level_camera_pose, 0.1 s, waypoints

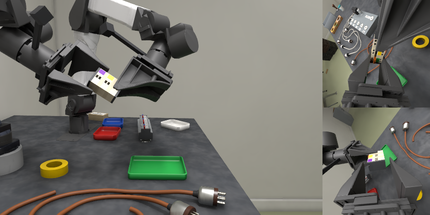R -128 45 491, 84 53 7, -30 57 -77, 66. L -90 66 500, -30 57 -76, -44 62 64, 24. Camera 264, 1 20 98, 100 -3 0
R468511373584553507470557423066 L478517375470557424456562564024

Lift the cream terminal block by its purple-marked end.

R468511373584553507470557424035 L478517375470558424457563564020
